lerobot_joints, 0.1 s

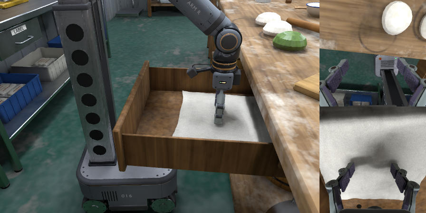R joints 3 8 45 11 -48 5, 340 -291 658, 1 0 -100, -21 -98 0, 84. L joints 22 0 78 0 -99 0, 532 216 942, 0 0 -100, 0 -100 0, 106. Torso joints 893. Camera 164 -908 1079, 0 84 -54, 100 -1 -3
{"right_j1.pos": 3.3, "right_j2.pos": 7.8, "right_j3.pos": 44.7, "right_j4.pos": 10.6, "right_j5.pos": -48.1, "right_j6.pos": 4.7, "right_grip.pos": 79, "left_j1.pos": 21.5, "left_j2.pos": 0.0, "left_j3.pos": 77.8, "left_j4.pos": -0.1, "left_j5.pos": -99.3, "left_j6.pos": 0.0, "left_grip.pos": 100, "t1.pos": 892.6}

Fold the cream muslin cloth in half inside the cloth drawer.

{"right_j1.pos": 4.9, "right_j2.pos": 7.6, "right_j3.pos": 41.2, "right_j4.pos": 10.7, "right_j5.pos": -46.2, "right_j6.pos": 4.3, "right_grip.pos": 79, "left_j1.pos": 21.5, "left_j2.pos": -0.1, "left_j3.pos": 77.8, "left_j4.pos": -0.1, "left_j5.pos": -99.3, "left_j6.pos": 0.0, "left_grip.pos": 100, "t1.pos": 892.6}
